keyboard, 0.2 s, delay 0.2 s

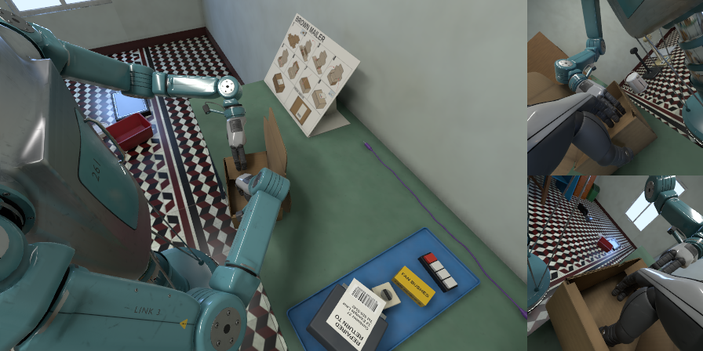R -58 649 402, 3 100 3, -53 -1 85, 59, tips 12 11 124, 21 84 125, 4 85 125. L -93 610 526, 5 98 -20, -23 20 95, 49, tips 15 -14 124, 21 -79 125, 5 -79 125. Base. Camera 1467, -2 79 61, 100 2 0

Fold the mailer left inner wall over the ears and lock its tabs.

R> z2 L> d2 x1
